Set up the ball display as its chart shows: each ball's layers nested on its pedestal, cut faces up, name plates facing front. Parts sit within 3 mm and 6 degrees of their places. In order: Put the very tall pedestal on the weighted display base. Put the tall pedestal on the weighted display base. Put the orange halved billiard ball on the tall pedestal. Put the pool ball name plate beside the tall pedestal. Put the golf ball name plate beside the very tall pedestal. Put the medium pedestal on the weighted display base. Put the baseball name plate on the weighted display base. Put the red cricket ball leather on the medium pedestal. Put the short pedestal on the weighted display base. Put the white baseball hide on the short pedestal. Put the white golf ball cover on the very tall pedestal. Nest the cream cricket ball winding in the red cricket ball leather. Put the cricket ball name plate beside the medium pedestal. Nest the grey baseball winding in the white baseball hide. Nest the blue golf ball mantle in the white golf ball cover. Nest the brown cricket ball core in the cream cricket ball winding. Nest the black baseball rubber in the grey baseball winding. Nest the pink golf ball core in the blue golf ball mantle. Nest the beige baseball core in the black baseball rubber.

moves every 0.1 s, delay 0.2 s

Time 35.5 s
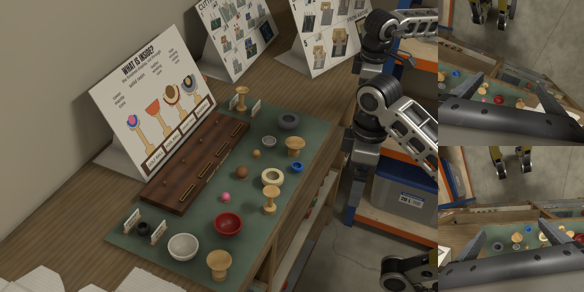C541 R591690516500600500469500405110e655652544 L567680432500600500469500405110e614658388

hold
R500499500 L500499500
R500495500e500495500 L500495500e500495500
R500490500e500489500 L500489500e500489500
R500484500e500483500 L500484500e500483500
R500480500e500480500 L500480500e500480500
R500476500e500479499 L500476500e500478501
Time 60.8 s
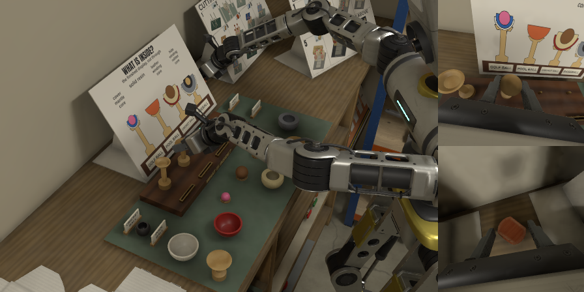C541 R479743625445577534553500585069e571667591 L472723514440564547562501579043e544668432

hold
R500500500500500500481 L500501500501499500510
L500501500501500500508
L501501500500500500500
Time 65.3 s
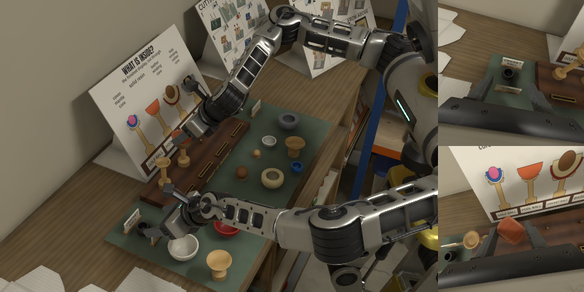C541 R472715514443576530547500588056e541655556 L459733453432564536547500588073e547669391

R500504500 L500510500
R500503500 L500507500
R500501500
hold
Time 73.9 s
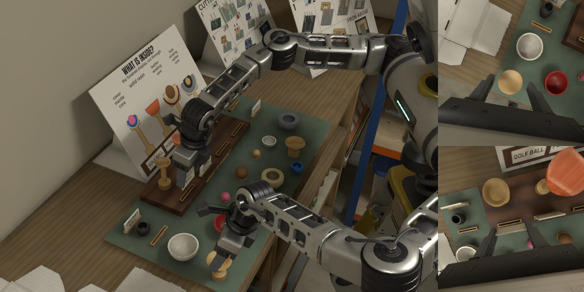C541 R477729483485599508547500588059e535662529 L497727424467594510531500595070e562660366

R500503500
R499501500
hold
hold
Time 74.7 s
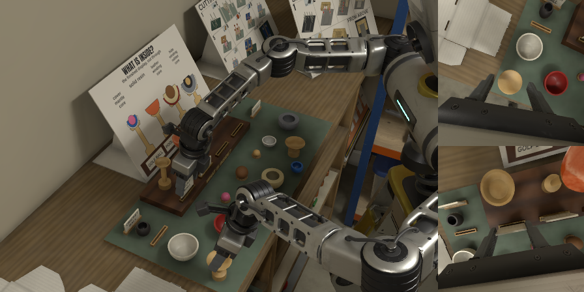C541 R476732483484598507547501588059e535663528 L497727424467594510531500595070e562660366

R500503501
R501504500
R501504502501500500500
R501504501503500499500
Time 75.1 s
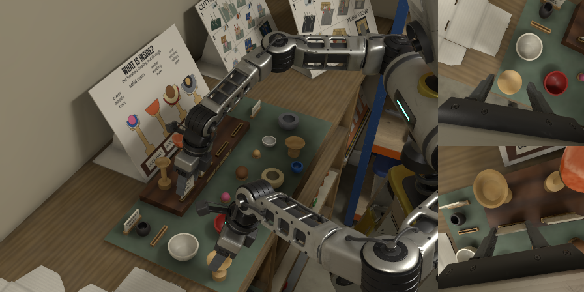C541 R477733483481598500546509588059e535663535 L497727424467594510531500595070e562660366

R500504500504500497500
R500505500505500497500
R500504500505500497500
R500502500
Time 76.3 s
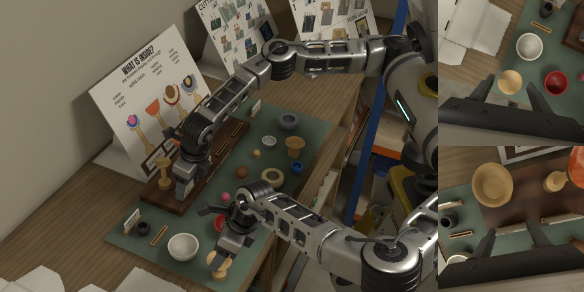C541 R477735483485598508547500588066e535665528 L497727424467594510531500595070e562660366

R501481503
R506486513
R513492525500500500506
R519496538
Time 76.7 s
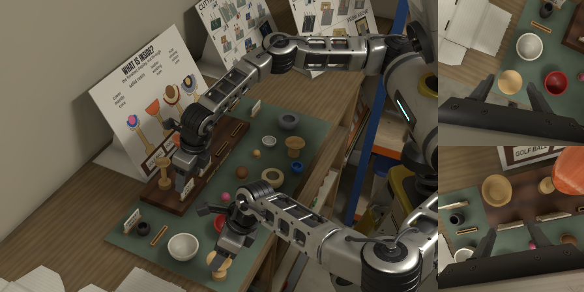C541 R477728484485598508547500588066e535661530 L497727424467594510531500595070e562660366

R522496545
R524498548
R525499549e520492551
R525500549e524493549
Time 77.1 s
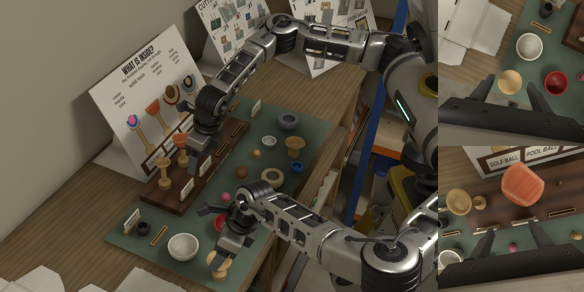C541 R486726501484598508547500588072e538657548 L497727424467594510531500595070e562660366

R525500549e526496545
R525501549e530499544
R524501549e532500540
R525502549 Le500496500
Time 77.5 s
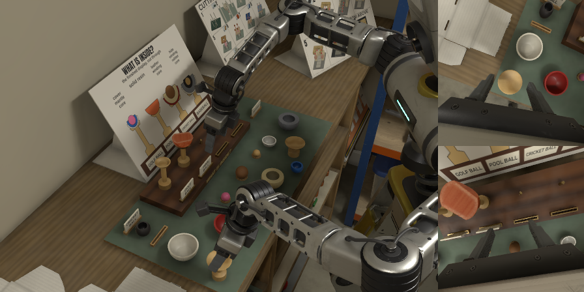C541 R498726524484598508547500588072e552654573 L497727424467594510531500595070e562660366

R524501548
R524502548
R525503549 L500501500
R525503549
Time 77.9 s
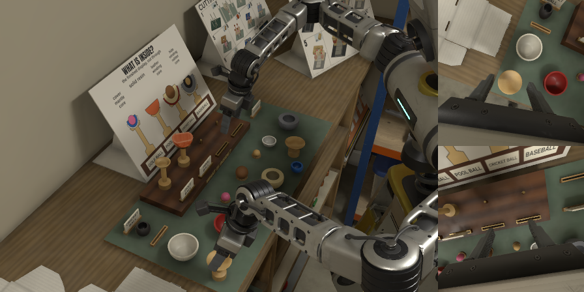C541 R509726545484598508547500589072e568655589 L497727424467594510531500595070e562659366

R525503549500499500500
R524505548
R523506547
R521509542
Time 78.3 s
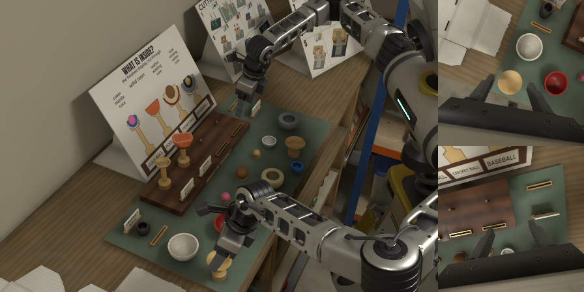C541 R519727563484598508546501589072e584658597 L497727424467594510531500595070e562659366

R518511534
R511511522e518508503
R505510511
R501506504
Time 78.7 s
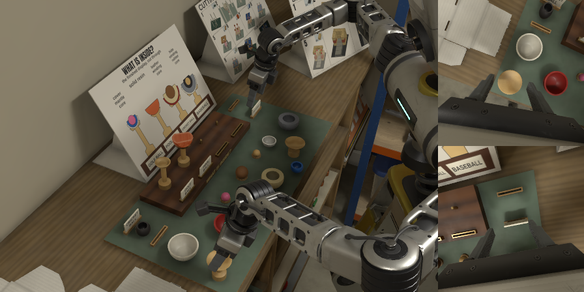C541 R527731579484598508546500589072e601662601 L497727424467594510531500595070e562659366

hold
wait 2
L500501499
R499500499 B500500498
L501500498500499500500 B500500497
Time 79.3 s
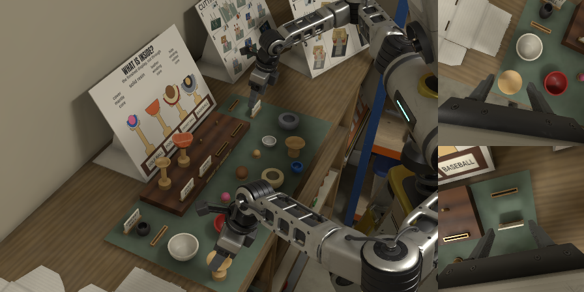C541 R528734581484598508546500589072e603664601 L497727424467594510531500595070e562660366

R498500498 L501500498 B500500495
R497500497500499500500 L501500497 B500500494
R496500497 L502500496500499500500 B500500492
R496500496500499500500 L502500494 B500500490
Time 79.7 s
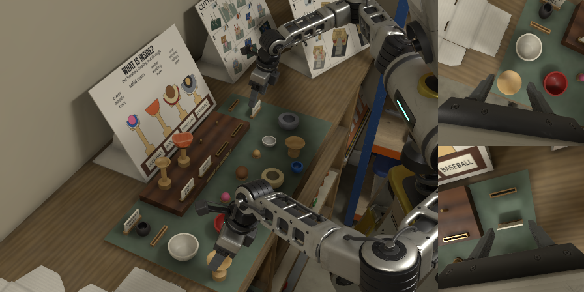C541 R528734581484598508547500588072e603664601 L496727425467594510531500595070e561660366

R495500495500498500500 L503500493500498500500 B500500488
R493500493500498500500 L503500492 B500500487
R491500492500498500500 L504500490500498500500 B500500486
R490500491500497500500 L504500488500497500500 B500500485
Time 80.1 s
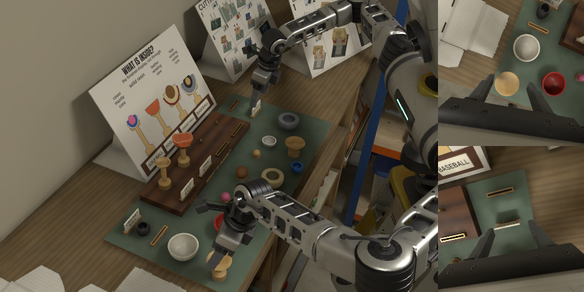C541 R530734583485598508547500588072e604663602 L496727426467594511532500595070e560660366

R489500490500497500500 L505500487500497500500 B500500483
R489500490500497500500 L505500486500497500500 B500500482
R488500489500497500500 L506500486500497499500e509496491 B500500481
R487500488500497500500 L506500484500496499500 B500500480
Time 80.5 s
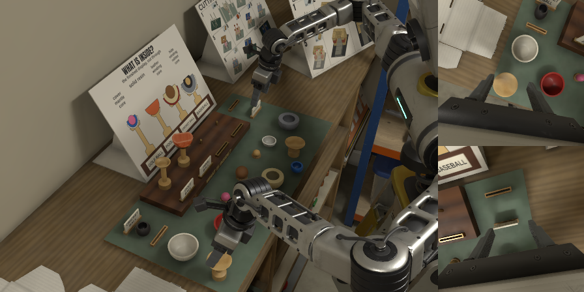C541 R530734583485598509548500588072e605662602 L496727427467594511533500594070e558660366

R486500487500496500500 L506500483500496500500 B500500479
R485500486500496500500 L507501482499496500500 B500500478
R484499486500496500500 L508500482500496500500 B500500477
R483500485500496500500 L507500481500496500500 B500500477
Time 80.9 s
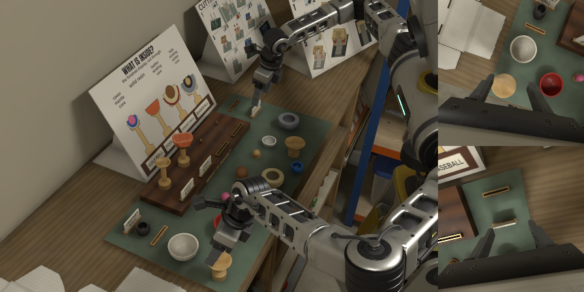C541 R531734584485598509549500587072e605661602 L495727428468594511533500594070e556659366

R483500484500495500500e479496494 L507500480500496500500 B500500476
R482500484500495500500e478494494 L508500479500495500500 B500500476
R482499484500495501500 L508500478500495500500 B500500475
R482500484500495500500 L508500478500495500500 B500500475
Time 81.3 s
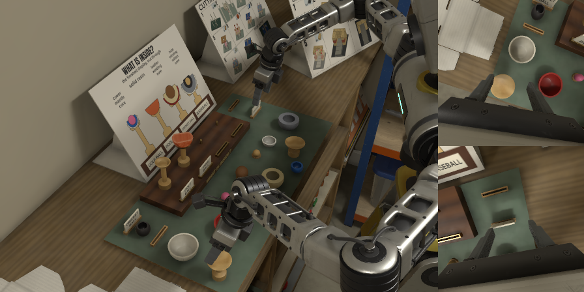C541 R532734584485599509549500587072e605660602 L495727429468594512534500594070e554660365

R482500483500495500500 L509500478500495500500 B500500475
R481500483500495500500 L508500478500495500500 B500500476
R481500483500495500500 L508500478500495500500 B500500476
R481500483500495500500 L508500478500495500500 B500500475
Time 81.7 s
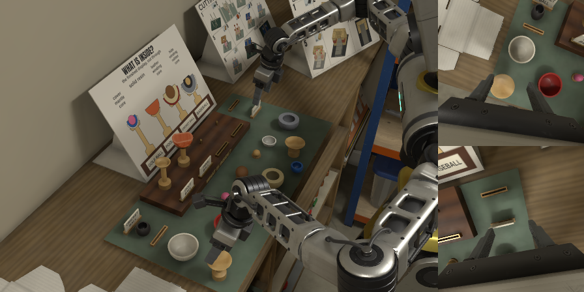C541 R532734584485598509549500587072e606658601 L495727429468594512534500594070e553660364

R482500483500495501500 L509500478500495499500 B500500476
R482500484500495501500 L508500478499495499500 B500500477
R482500483500495500500 L508500479499495500500 B500500477
R482500484500496500500e481497492 L508500479500496500500 B500500477
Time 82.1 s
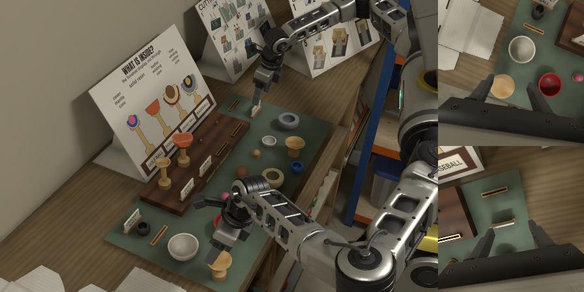C541 R532734584485598509549500587072e606658600 L495727429468594512534500594070e552661364

R483500485500496500500e482496492 L508500480500496500500 B500500479
R483499485500495500500 L507500480500495500500 B500500480
R483500485500495500500 L507500480500495500500 B500500481
R484500486500496500500 L507500481500496500500 B500500481
